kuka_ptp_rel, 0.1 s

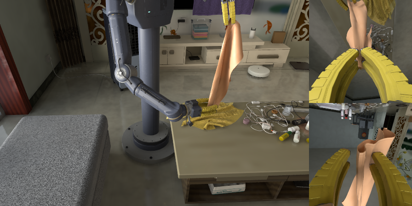R joints 27 15 -37 57 141 -64 -90, 620 -1 751, 24 97 -9, -97 24 0, 45. L joints 126 11 -120 94 -95 90 -89, 601 47 1183, 18 19 -97, -72 69 0, 2. Camera 1270 -849 1455, -68 48 -56, 58 82 -1

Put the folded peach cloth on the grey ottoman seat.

R: GRIP(44.1)
L: GRIP(5.4)
